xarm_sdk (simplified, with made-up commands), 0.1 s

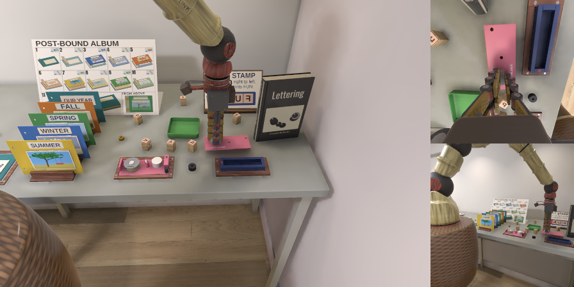R 583 -323 47, 1 0 -100, -91 -41 -1, 9. Base. Camera -5 -513 567, 71 23 -66, 32 -95 2
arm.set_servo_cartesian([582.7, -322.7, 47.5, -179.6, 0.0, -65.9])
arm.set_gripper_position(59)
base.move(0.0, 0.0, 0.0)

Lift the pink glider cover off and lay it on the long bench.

arm.set_servo_cartesian([582.2, -322.3, 35.6, -179.6, 0.0, -65.9])
arm.set_gripper_position(0)
